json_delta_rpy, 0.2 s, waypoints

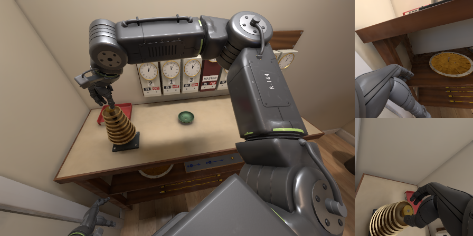R 509 -22 1071, 0 0 -100, 88 48 0, 32, tips 12 17 105, 20 62 105, 6 62 105, -8 34 55, -18 32 50. L 335 140 705, 1 -43 -90, -100 -5 1, 81, tips 13 10 103, 18 -89 104, 3 -89 105, -11 -90 102, -24 -88 86. Base. Head -33 44. Camera 120 -44 1311, 60 -40 -70, -55 -83 0

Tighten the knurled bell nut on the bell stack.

{"right": {"position": {"x": 0.4, "y": -1.9, "z": 2.4}, "rotation": {"roll": 0.0, "pitch": 0.0, "yaw": 24.1}, "grip": 0.50, "thumb": {"thumb_x": 0.1, "thumb_y": -3.5, "thumb_z": -0.1}, "index": {"index_x": 0.0, "index_y": 3.2, "index_z": -0.1}, "middle": {"middle_x": 0.0, "middle_y": 3.7, "middle_z": -0.1}, "ring": {"ring_x": -0.8, "ring_y": 0.5, "ring_z": -0.5}, "little": {"little_x": 0.4, "little_y": 0.1, "little_z": -0.5}}, "left": {"position": {"x": 0.2, "y": -0.6, "z": -0.1}, "rotation": {"roll": 0.1, "pitch": 0.0, "yaw": 0.0}}, "base": {"forward": -0.1, "left": -0.2, "turn_left": 0.0}}
